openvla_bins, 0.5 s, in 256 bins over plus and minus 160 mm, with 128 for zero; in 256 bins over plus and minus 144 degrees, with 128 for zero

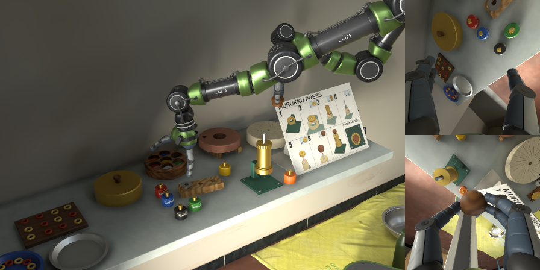R 289 -143 1872, 1 89 45, 20 -45 87, 40, tips 0 -28 144, 12 29 146, -12 29 147. L -102 83 1664, -38 70 61, 79 59 -17, 126, tips 0 75 145, 12 -74 147, -12 -74 147. Base. Camera 1061, -4 -89 -45

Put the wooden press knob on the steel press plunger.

117 188 92 128 120 123 51 128 128 128 128 128 128 128 128 128 128 128 128 128 128 128 255 128 128 128 128 128 128 128 128 128 128 128 128
